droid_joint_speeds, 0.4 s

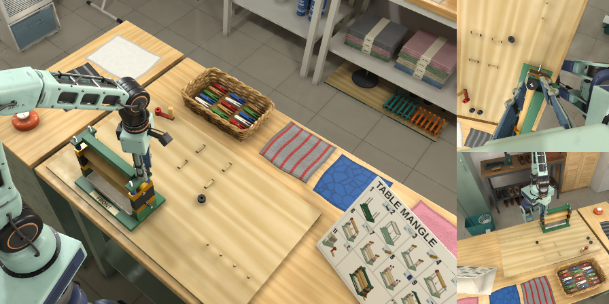R joints 21 2 -7 124 0 54 48, 339 -163 230, 0 0 -100, -97 -23 0, 37. Torso joints 415. Base. Camera -270 -619 1253, 58 20 -79, 37 -93 3

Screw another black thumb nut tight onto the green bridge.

[0.00, -0.04, 0.00, -0.03, -0.01, 0.07, 0.00, 0.72, 0.000, 0.000, 0.000, 0.000]
